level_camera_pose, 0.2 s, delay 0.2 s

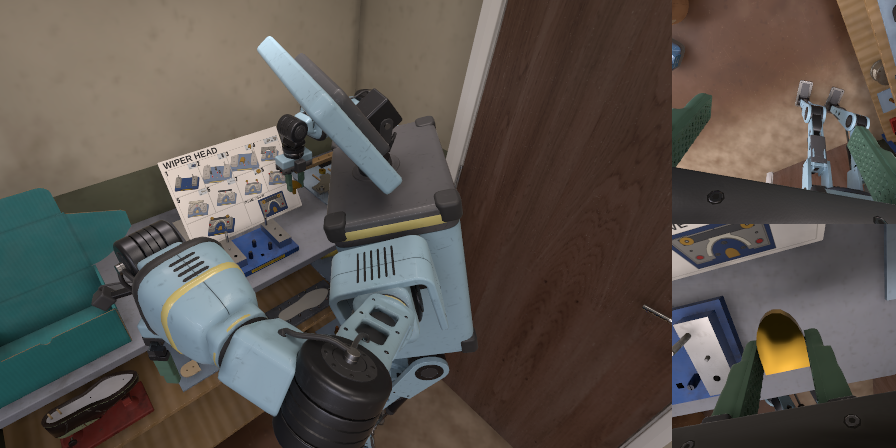R -114 757 1099, 0 100 1, 78 -1 62, 33. L -236 586 382, 0 100 0, 4 0 100, 110. Base. Camera 1770, 2 64 77, 100 -3 0
R471689525500600501578499562033 L441646346500600500504500600110 B500500500

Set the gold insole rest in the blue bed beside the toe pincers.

R462689502500600501578499562000
